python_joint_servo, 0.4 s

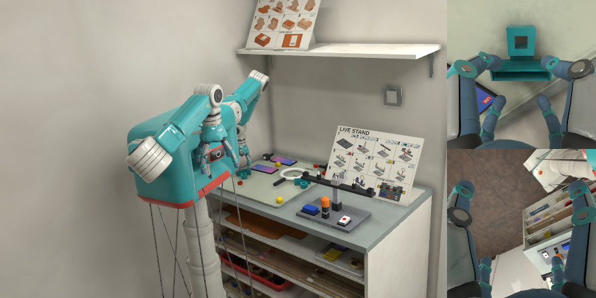R joints 92 66 -44 127 124 -108 1, 285 -209 453, 0 0 -100, 0 100 0, 126, tips 0 -73 123, 72 0 123, 0 72 123, -72 0 123. L joints 9 107 -129 108 -93 -28 -108, -130 604 54, 0 0 -100, -20 -98 0, 64, tips 0 39 123, 39 0 123, 0 -39 123, -39 0 123. Torso joints 565. Base. Camera 1040 -1264 961, -53 78 -34, 84 53 -11
right.servo_j([1.598, 1.145, -0.762, 2.225, 2.166, -1.882, 0.010])
right.gripper.move(0.126)
right.move_thumb(0.000, -0.073, 0.123)
right.move_index(0.072, 0.000, 0.123)
right.move_middle(0.000, 0.072, 0.123)
right.move_ring(-0.072, 0.000, 0.123)
left.servo_j([0.161, 1.866, -2.246, 1.879, -1.618, -0.494, -1.884])
left.gripper.move(0.064)
left.move_thumb(0.000, 0.039, 0.123)
left.move_index(0.039, 0.000, 0.123)
left.move_middle(0.000, -0.039, 0.123)
left.move_ring(-0.039, 0.000, 0.123)
torso.move(0.565)
base.move(0.000, 0.000, 0.000)

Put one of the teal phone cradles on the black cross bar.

left.servo_j([0.156, 1.835, -2.241, 1.861, -1.588, -0.500, -1.898])
left.gripper.move(0.065)
